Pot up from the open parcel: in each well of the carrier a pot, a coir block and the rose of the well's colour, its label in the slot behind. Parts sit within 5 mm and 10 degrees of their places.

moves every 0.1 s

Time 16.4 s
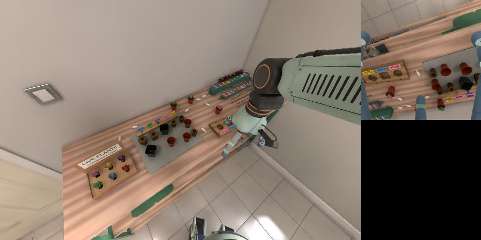C549 R553598311500600499404500526142t500418647i571541647m429541647e556507229 E516549

hold
B501500503
B503498511
B507497522
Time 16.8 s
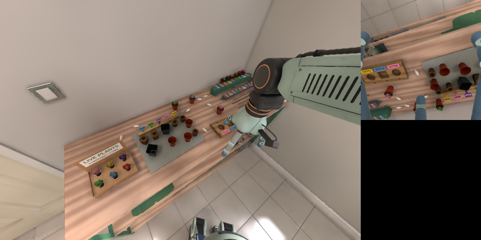C549 R554597311500600499404500526142t500418647i571541647m429541647e556507229 E516549

B510495533
B514494543
B517493552
B519492560
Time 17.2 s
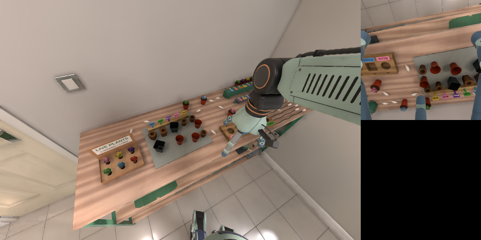C549 R553597311500600499404500526142t500418647i571541647m429541647e555507228 E516549

B520492566
B522491572
B524491575
B525490577
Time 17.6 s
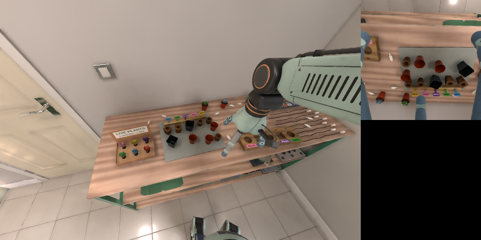C549 R553597311500600499404500526142t500418647i571541647m429541647e555507228 E516549

B525490578
B524491576
B523491574
B521491570
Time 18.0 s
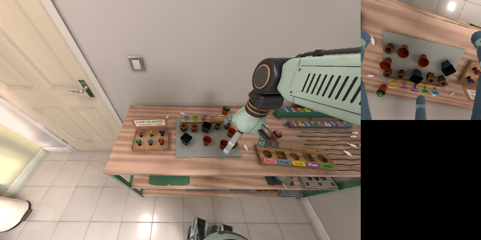C549 R553598311500600499404500526142t500418647i571541647m429541647e555507228 E516549

B520492566
B518493558
B516494549
B512495539
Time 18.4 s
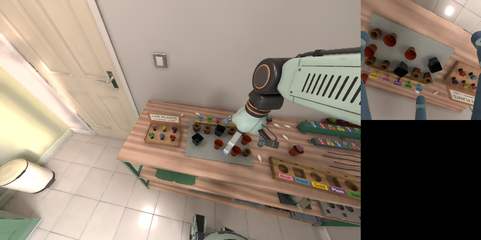C549 R553598311500600499404500526142t500418647i571541647m429541647e556507229 E516549

B509496529
B506497519
B502498508
hold
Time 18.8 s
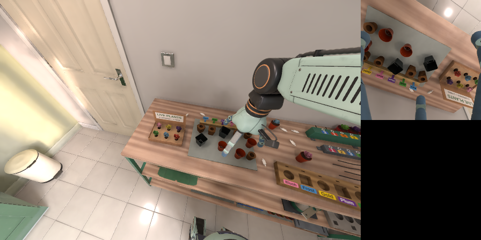C549 R553598311500600499404500526142t500418647i571541647m429541647e556507228 E516549

hold
hold
hold
E499500
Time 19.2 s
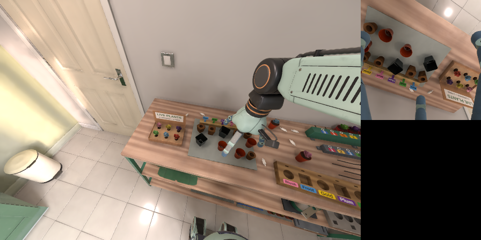C549 R553598311500600499404500526142t500418647i571541647m429541647e556507229 E516549

E485499
E457497
E423495
E393493
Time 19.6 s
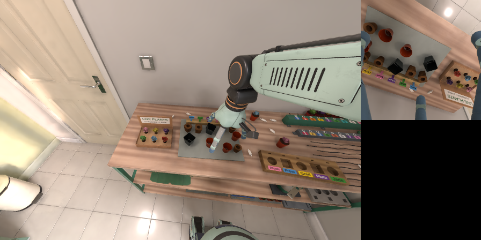C548 R536598320500600499400500506142t500418647i571541647m429541647e555507240 E504548

E375492
E372492
E386493
E414495
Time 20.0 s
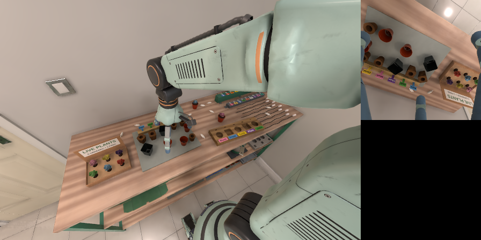C546 R487598325501600499411500455142t500418647i571541647m429541647e544508265 E474547

hold
hold
hold
hold
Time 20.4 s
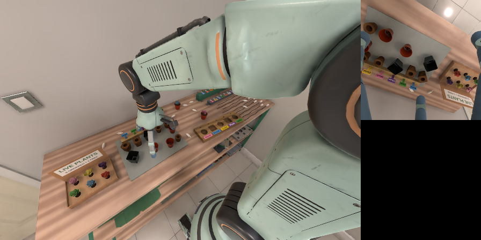C546 R476598322501600499417500445142t500418647i571541647m429541647e540508270 E467546

hold
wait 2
R503500510500502500500t500508500i493496500m507496500
R506500520500504500500t500512500i490494500m510494500
R508500530500507500500t500511500i490495500m510495500
